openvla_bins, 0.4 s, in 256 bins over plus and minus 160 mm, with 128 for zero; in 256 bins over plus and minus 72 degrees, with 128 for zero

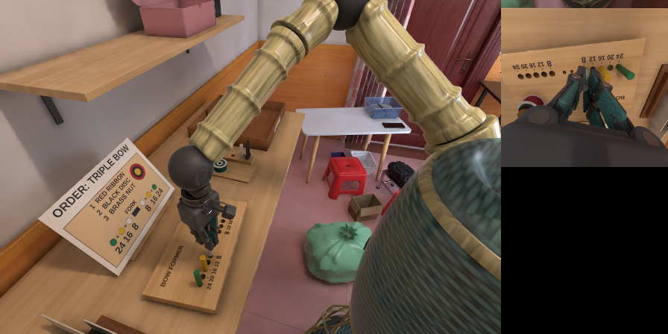R -110 180 630, 2 77 63, -56 53 -63, 8. Base. Camera 646, -2 -78 -63

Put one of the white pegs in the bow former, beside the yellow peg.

128 130 130 128 128 128 0 128 128 128
